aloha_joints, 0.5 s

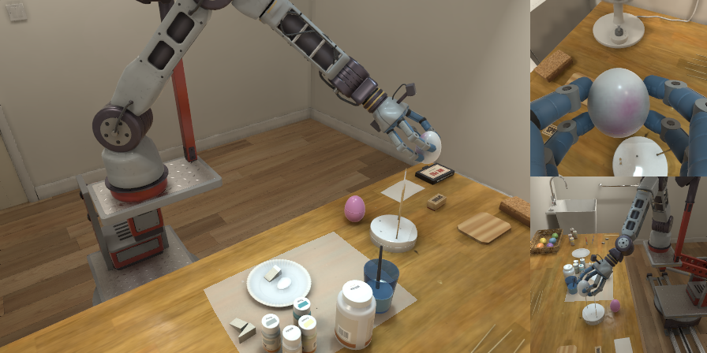R joints -57 35 97 82 -23 26, 789 581 1026, 72 38 -58, 47 -88 0, 42, tips 19 -29 146, 18 29 146, -18 30 146, -18 -30 146. Torso joints 393. Base. Camera 1319 -180 1460, -74 43 -51, 53 85 -5
[-0.987, 0.615, 1.697, 1.435, -0.404, 0.450, 0.33, 0.019, -0.029, 0.146, 0.018, 0.029, 0.146, -0.018, 0.030, 0.146, -0.018, -0.030, 0.146, 0.393, 0.000, 0.000, 0.000]

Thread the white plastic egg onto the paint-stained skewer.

[-0.998, 0.596, 1.740, 1.390, -0.416, 0.506, 0.22, 0.018, -0.013, 0.142, 0.021, 0.006, 0.140, -0.015, 0.004, 0.138, -0.015, -0.005, 0.138, 0.393, 0.000, 0.000, 0.000]
